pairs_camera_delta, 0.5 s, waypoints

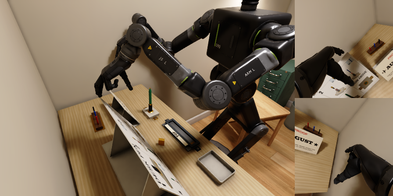R -138 -258 1026, 4 82 57, -97 17 -19, 72, tips 15 -12 123, 16 105 124, 6 44 75, -10 40 66, -21 39 60. L -123 -30 636, 4 82 57, 97 -18 19, 96, tips 15 12 123, 24 -105 124, 6 -106 125, -10 -40 67, -21 -39 59. Base. Camera 633, -3 -82 -57

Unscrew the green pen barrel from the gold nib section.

R: position x=+8 y=-7 z=+4 rotation rx=-0.3 ry=-0.2 rz=+0.4 grip=-1 thumb thumb_x=+0 thumb_y=+0 thumb_z=+0 index index_x=+0 index_y=+0 index_z=+0 middle middle_x=+0 middle_y=+0 middle_z=+0 ring ring_x=+0 ring_y=+0 ring_z=+0 little little_x=+0 little_y=+0 little_z=+0 | L: position x=+8 y=-10 z=+3 rotation rx=-0.4 ry=-0.2 rz=+0.5 thumb thumb_x=+0 thumb_y=+0 thumb_z=+0 index index_x=+0 index_y=+0 index_z=+0 middle middle_x=+0 middle_y=+0 middle_z=+0 ring ring_x=+0 ring_y=+0 ring_z=+0 little little_x=+0 little_y=+0 little_z=+0 | base forward=+10 left=+3 turn_left=-1.6
